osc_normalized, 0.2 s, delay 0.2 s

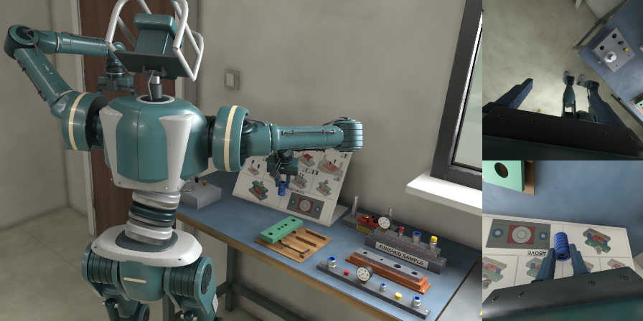R 439 -333 917, 40 0 -92, 2 100 0, 27. L 365 268 1160, 0 0 -100, 0 -100 0, 110. Base. Camera -1137 -439 1597, 92 16 -36, 18 -98 5

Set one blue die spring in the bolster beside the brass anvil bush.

[-0.128, -0.257, 0.006, 0.004, 0.000, 0.060, 0.99, 0.000, 0.000, 0.000, 0.000, 0.000, 0.000, -1.00, 0.000, 0.000, 0.000]
